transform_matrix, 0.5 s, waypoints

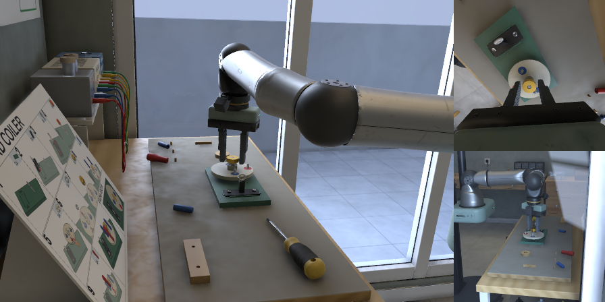R 480 -390 80, 0 0 -100, 89 -46 0, 36. Base. Camera 702 558 429, -20 -92 -32, -98 20 3
matrix: 0.457 0.890 0.000 0.480 0.890 -0.457 -0.002 -0.390 -0.002 0.001 -1.000 0.080; gripper: 0.036
base: 0.000 0.000 0.000

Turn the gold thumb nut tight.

matrix: 0.453 0.891 0.000 0.480 0.891 -0.453 -0.002 -0.391 -0.002 0.002 -1.000 0.080; gripper: 0.006
